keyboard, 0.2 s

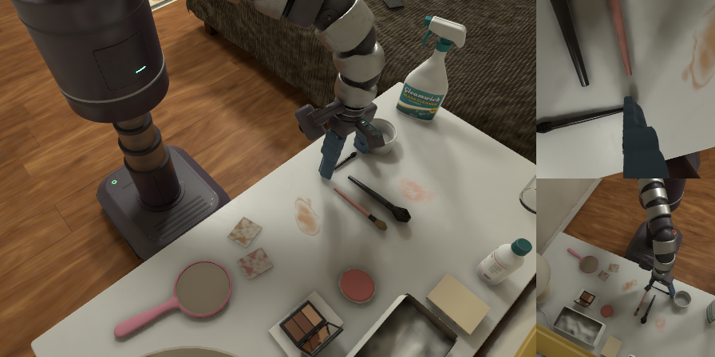R 142 725 548, -11 99 -8, -76 -14 -63, 109. Camera 745, 0 81 59, 100 0 0

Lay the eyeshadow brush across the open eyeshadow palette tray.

> f1 w1
